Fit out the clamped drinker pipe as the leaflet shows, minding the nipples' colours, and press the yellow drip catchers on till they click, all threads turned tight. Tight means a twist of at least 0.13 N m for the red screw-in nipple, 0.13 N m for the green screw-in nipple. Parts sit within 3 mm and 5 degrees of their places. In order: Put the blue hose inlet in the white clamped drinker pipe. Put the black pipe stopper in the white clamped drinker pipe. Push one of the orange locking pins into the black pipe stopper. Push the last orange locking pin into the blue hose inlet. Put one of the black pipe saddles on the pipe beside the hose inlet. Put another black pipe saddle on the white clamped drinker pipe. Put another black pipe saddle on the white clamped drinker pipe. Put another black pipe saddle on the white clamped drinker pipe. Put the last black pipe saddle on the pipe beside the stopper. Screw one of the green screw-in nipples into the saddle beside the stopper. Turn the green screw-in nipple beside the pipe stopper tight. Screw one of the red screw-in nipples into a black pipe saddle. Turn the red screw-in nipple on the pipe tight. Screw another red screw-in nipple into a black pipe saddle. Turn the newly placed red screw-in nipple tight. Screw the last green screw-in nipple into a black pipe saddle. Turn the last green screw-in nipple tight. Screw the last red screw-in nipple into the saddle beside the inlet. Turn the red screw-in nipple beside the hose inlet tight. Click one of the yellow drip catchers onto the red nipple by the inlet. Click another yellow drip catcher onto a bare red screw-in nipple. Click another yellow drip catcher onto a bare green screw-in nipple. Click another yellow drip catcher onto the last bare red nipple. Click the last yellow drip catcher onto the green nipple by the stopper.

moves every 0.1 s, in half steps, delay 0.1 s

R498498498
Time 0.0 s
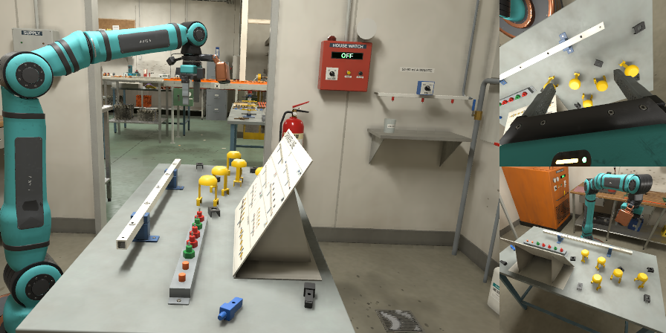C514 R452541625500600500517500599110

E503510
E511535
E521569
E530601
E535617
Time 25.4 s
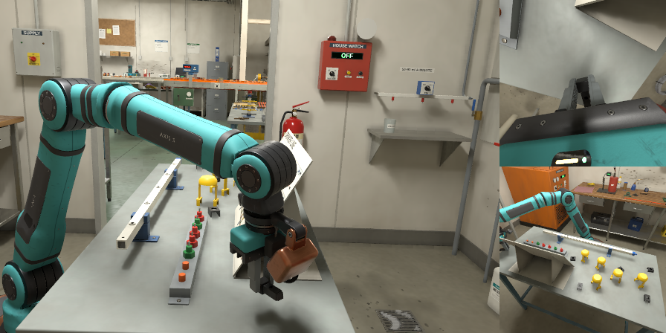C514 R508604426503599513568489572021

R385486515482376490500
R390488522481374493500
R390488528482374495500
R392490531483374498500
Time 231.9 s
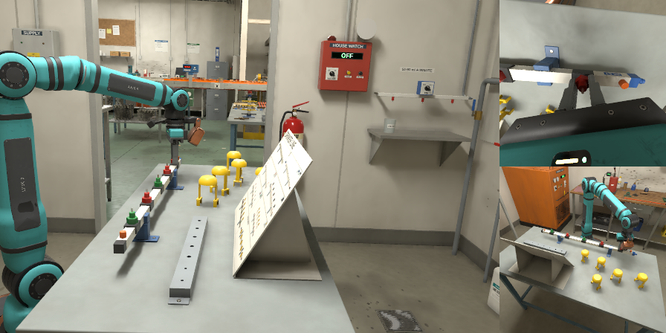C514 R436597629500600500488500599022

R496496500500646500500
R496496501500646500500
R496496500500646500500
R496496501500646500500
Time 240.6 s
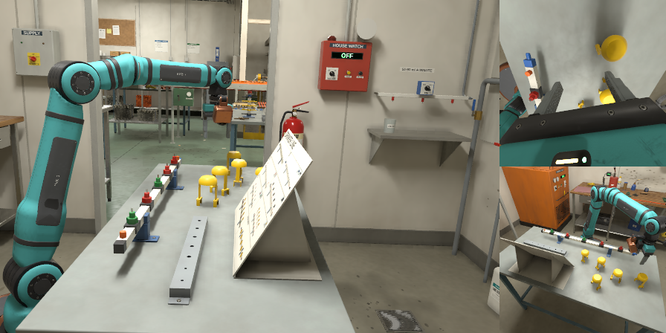C514 R478579660499600499593501537080

R569558551501480498500
R543548531501488498500
R520530514
R507512504501496498500
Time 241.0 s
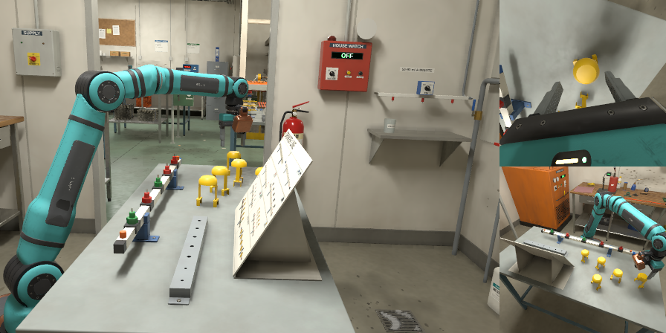C514 R490588669499600500588501547080

hold
hold
R498498499
hold
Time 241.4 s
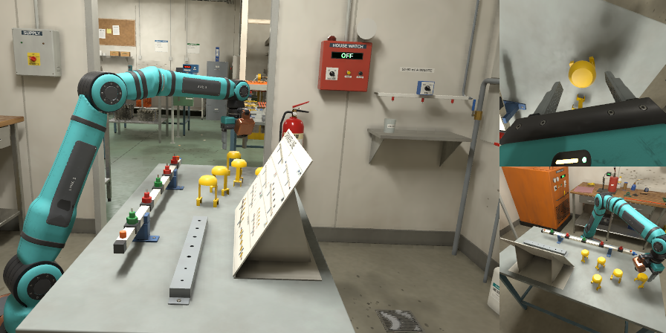C514 R491589669500600500587500549080

R497504498
R497516498500502500500
R497536498
R496556498
R496566498
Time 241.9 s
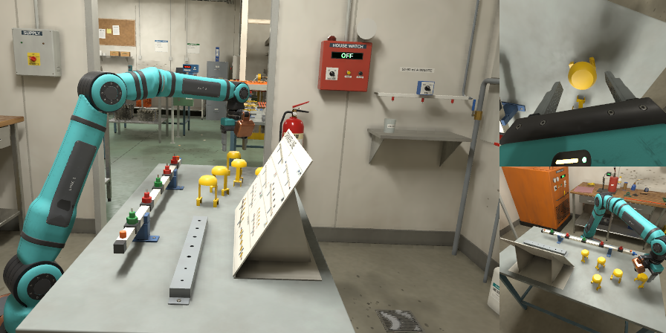C514 R490594669500600500588500548080

R496560498
R496542498
R496522498
R499508497501500498460
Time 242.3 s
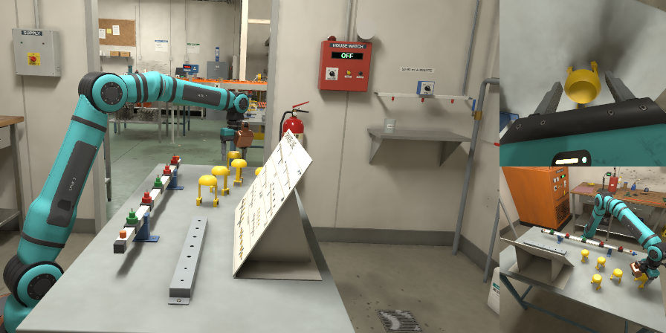C514 R490603669500600500588500548080

R499500497501500498460
R499496497500500500460
R498496499500500500490
R498492499500500500490
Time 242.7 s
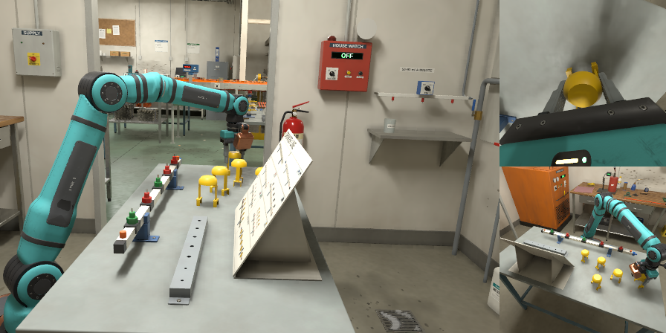C514 R490603669500600500588500548058

R498480499500500500490
R493464496500498500500
R483444489500494500500
R467428477500486500500
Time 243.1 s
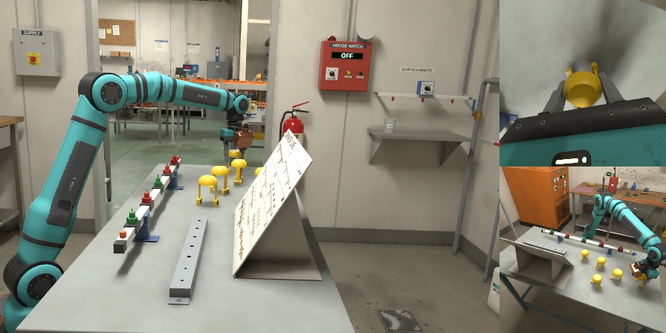C514 R490599669500600500587500549058

R443412459500474500500
R422400443500464500500
R404398430500452500500
R395398423500444500500
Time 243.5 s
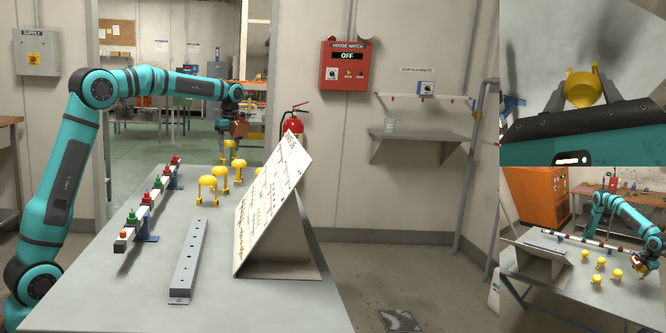C514 R479585661500600500578500563058

R388404419500436500500
R384410416500432500500
R380418414500430500500
R379432412500432500500
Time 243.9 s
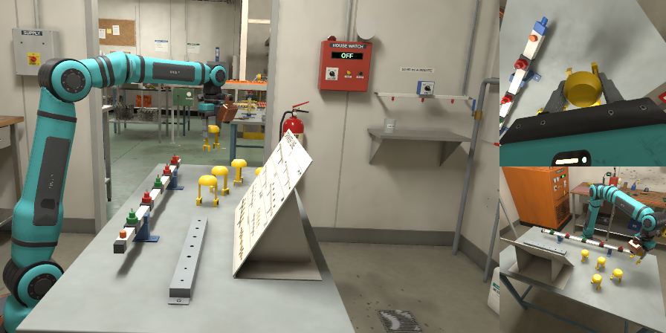C514 R464572650500600500554500584058

R381452411500438500500
R389480418500444500500
R404514429498454501500
R426546445499460502500
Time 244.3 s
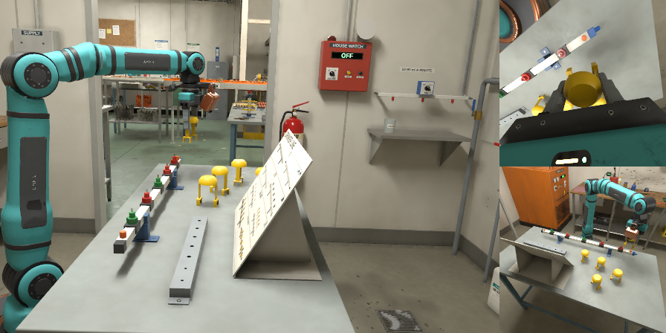C514 R445565636501600501522499598058

R448576461498466502500
R467586476500472500500
R481576486500480500500
R490554492
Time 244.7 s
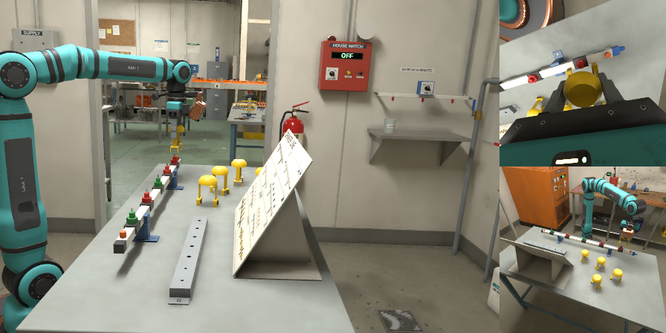C514 R437577630500600500503500600058

hold
R496510498502498500500
hold
hold
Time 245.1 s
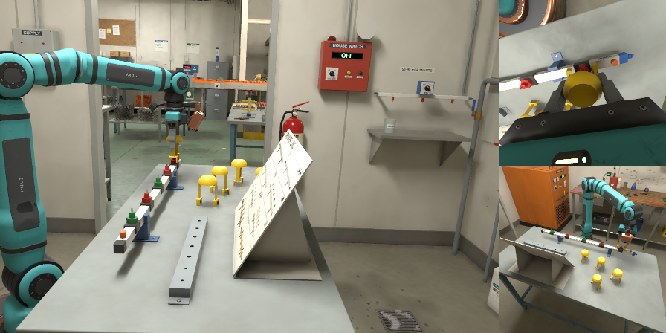C514 R436582630500600500499500600058

hold
R498508498
R498516498
R498522498
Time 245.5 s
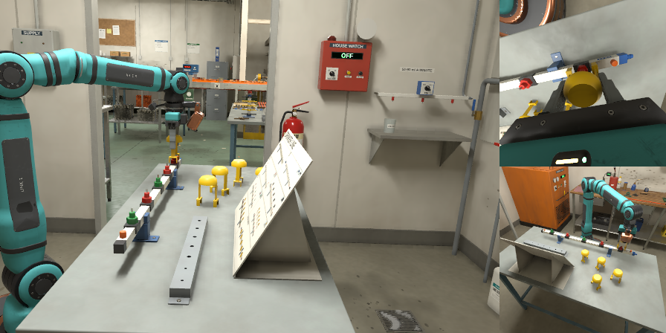C514 R436583630500600501499499600058

R498520498
R498518498
R498514498
R498510498
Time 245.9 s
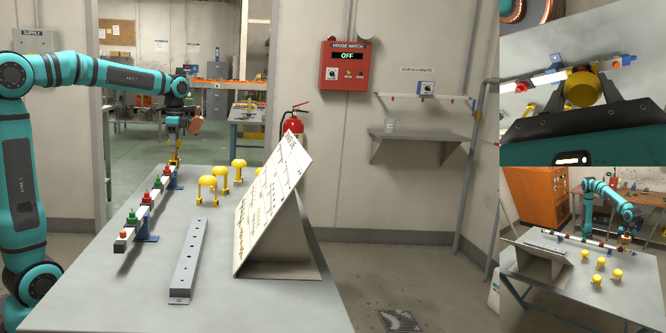C514 R436587630500600500499500600058

hold
hold
hold
hold
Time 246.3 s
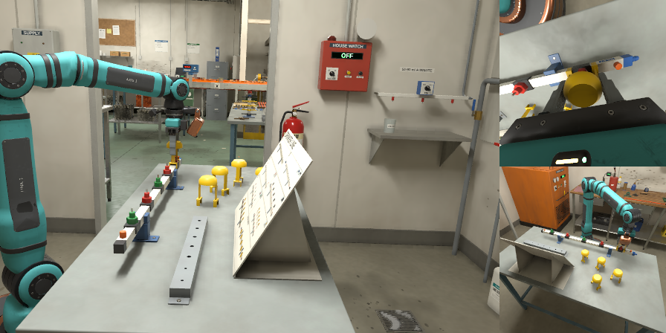C514 R436588629500600500499500600058

R498508500
R498518498
R498526498
R498528498
R498530500
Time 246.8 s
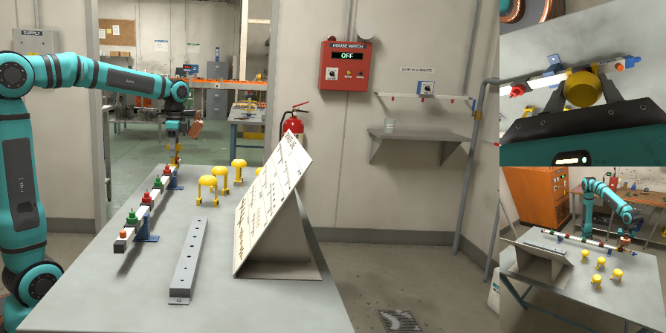C514 R436590629500600501499499600058

R498534500
R498534500
R498532500
R498524500
R498514500
R498504500
R498496498
R498494498500500500500
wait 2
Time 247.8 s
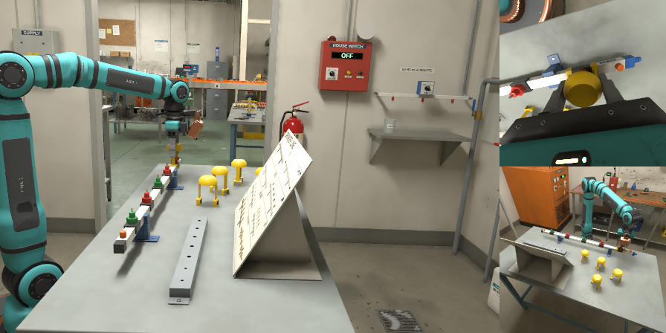C514 R436590629500600500499500600058

hold
R498494498500500500522
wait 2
R498498500
hold
